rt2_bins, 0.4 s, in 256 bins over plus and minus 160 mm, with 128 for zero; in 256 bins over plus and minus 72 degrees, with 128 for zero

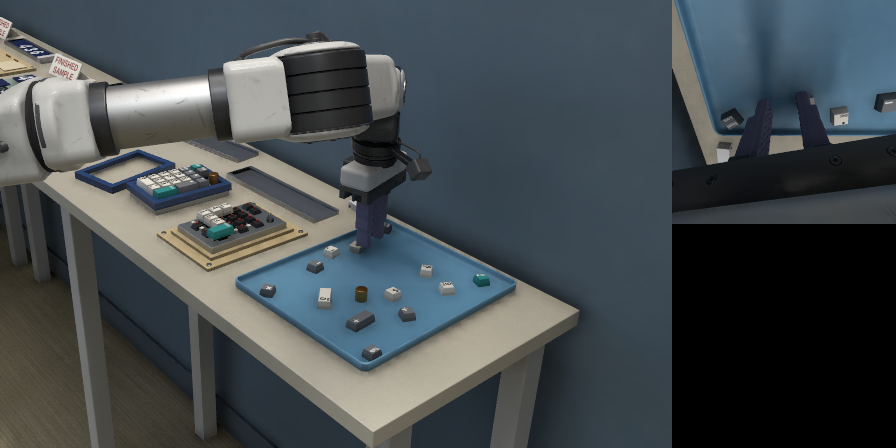R 801 133 27, -1 0 -100, -88 -47 0, 26. Base. Camera 225 -798 593, 43 78 -45, 88 -47 3

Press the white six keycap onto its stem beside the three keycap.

0 120 130 136 107 116 131 194 128 128 128
